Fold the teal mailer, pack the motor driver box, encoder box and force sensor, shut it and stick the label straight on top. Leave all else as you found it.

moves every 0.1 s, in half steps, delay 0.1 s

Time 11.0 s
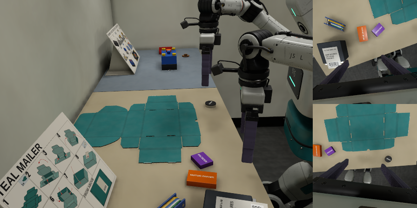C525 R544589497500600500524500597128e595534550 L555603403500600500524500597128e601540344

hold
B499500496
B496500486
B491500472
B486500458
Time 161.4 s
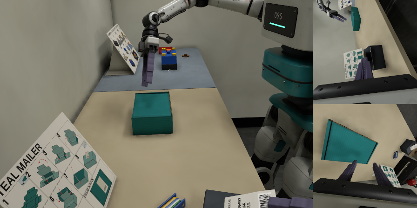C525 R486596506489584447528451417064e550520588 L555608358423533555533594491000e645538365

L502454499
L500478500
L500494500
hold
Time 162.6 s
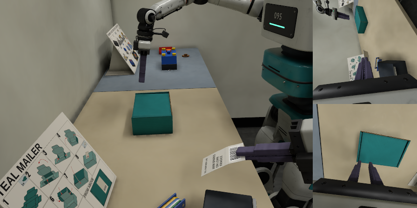C525 R479601533486599496503496400030e548516578 L544596388421536550536593490000e650519368

L454492622495494494500
L454494622497494497500
L455496619497494499500
R500500500 L454500622501496502500
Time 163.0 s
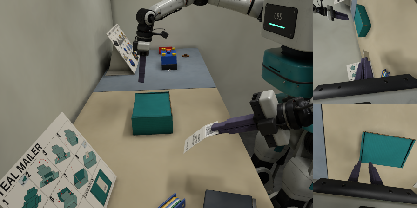C525 R479601534486599499501500400030e548517577 L534594415421542545541590488000e648526366

L452500622502496504500
L451500621503494507500e426642516
L453502620502492510500
L451504621502494510500
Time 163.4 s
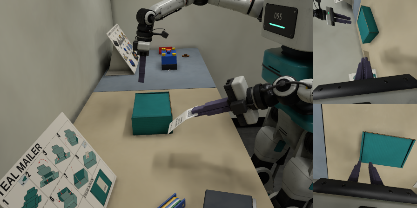C525 R479601534486599500501500400030e548517577 L524594441418539542539591490000e636554366

L454508622504494509500
L453510620505494511500
L455514619505494511500
L455514619503494512500
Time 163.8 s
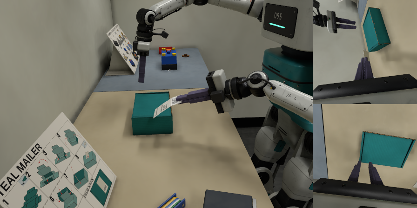C525 R479601534486599500501500400030e548517577 L513595468414532539532595494000e617584383

L455516621503494512500
L455518621504494509500
L455520619503494507500
L460520610501494506500
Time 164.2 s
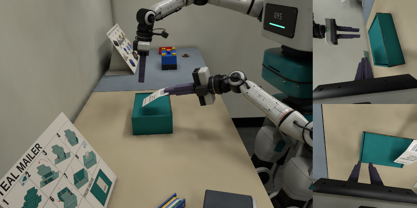C525 R479601534486599499501500400030e548517577 L503598494410523536524597499000e606602411

L466518594500496504500
L479512560
L490508526501500502500
hold
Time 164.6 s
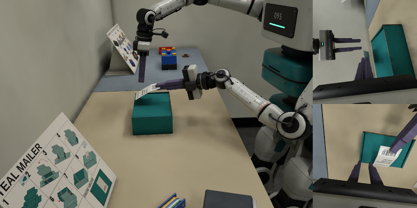C525 R479601534486599499501500400030e548517577 L495601514408520533521598500000e600606433

hold
hold
hold
hold
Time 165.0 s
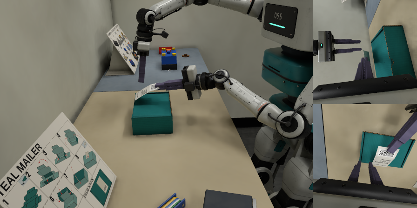C525 R479601534486599499502500400030e548517577 L495601515408519533521598500000e601606433

hold
L500502500
R500498500
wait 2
L506518499500500496500
L513536501500500491500
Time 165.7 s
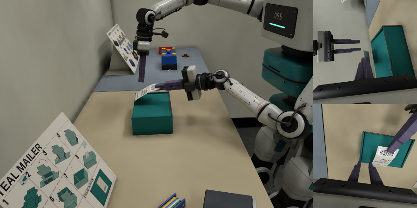C525 R479601534486599499501500400030e548517577 L495602515408520533521598500000e601606433

L518544501499500487500
L518544501499500487500
L515540500499500487500
L513536501501500488500
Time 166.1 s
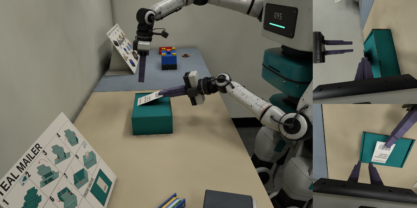C525 R479601534486599499501500400030e548517577 L499611515410528533530596500000e603607433

L509522500501500493500
L504510498500500496500
L500502500
hold
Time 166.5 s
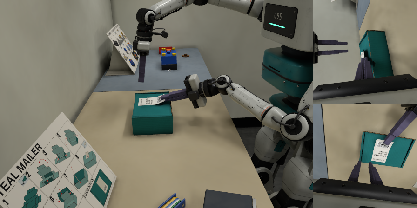C525 R479601534486599499501500400030e548517577 L500615515411532533534594500000e604608433

L500500500
hold
R500504496
R500518471
R503534444
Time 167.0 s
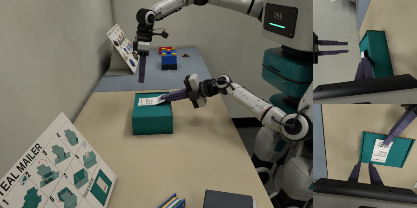C525 R479602533486599499501500400030e548517577 L500615515411532533534594500000e604608433

R504542430
R503544433
R502554446
R503560463
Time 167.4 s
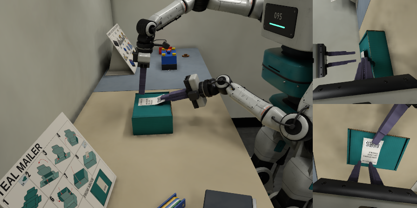C525 R480611519486599500501500400030e545522566 L500615515411532533534594500000e604608433

R501548482
R499530494
R500518500
R500518500500500500500
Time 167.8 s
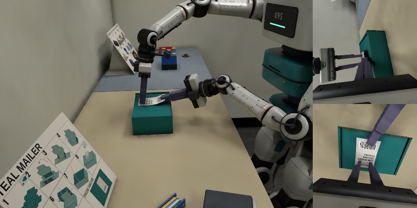C525 R480618516486599500501500400030e544528561 L500615515411532533534594500000e604608433

hold
hold
L500500500500500500514
hold
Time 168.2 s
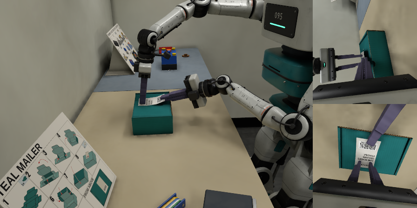C525 R480618516486599500501500400030e544528561 L500615515411532533534594500000e604608433

hold
hold
hold
hold
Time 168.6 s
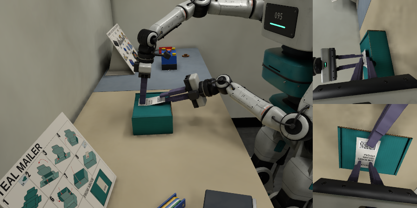C525 R480618516486599500501500400030e544528561 L500615515411531533533594500014e604608433

L515506495
L544502485
L560496477e535510467
L562484477e531506466
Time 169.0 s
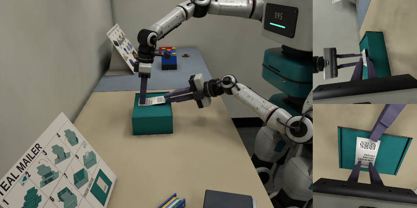C525 R480618516486599500501500400030e544528561 L507614513411532533534594500014e607609431

R502506499 L557472476
R508488499 L555466480
R529482500 L553460481
R554490502 L555458480
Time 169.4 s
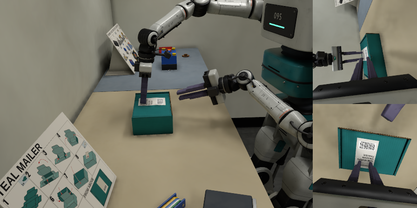C525 R481617515486599500501500400030e544527562 L519608508411532533534594500014e614610424

R555510501e506484537 L542466486
R529524500e498514521 L518486492
R504526500e498516505
Re499506498
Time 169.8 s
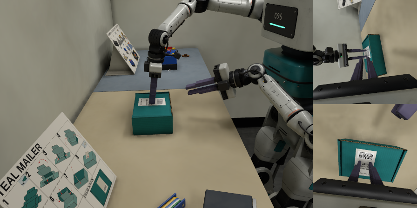C525 R490619516486599500501500400030e545524569 L527603505411532533534594500014e617610421

R503506501
R509488500
R529482502
R553488500
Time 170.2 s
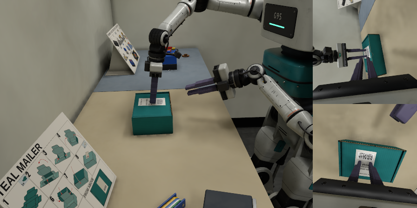C525 R491617516486599500501500400030e545523569 L526603505411532533534594500014e617610421

R555510501
R529526500 L500500500
R504526500
L500500500
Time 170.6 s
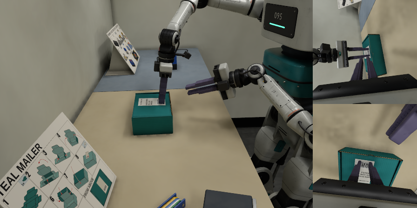C525 R500619516486599500501500400030e546520573 L526603505411532533534594500014e617610421

R500514500
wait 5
L496500502
hold
hold
